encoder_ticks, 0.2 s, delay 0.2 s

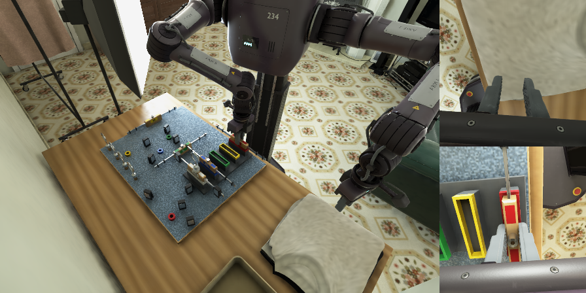R joints 87 2 -121 115 -62 -16 126, 253 7 834, 0 0 -100, -96 28 0, 15. L joints 112 74 -129 99 -71 3 -9, 427 432 926, 0 0 -100, 85 -53 0, 28. Torso joints 777. Base. Camera 913 281 1542, -60 -34 -73, -49 87 0
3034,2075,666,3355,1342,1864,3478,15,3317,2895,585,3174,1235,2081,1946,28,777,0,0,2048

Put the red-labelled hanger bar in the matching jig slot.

3032,2074,665,3351,1342,1865,3475,27,3317,2894,585,3173,1235,2081,1946,28,777,0,0,2048
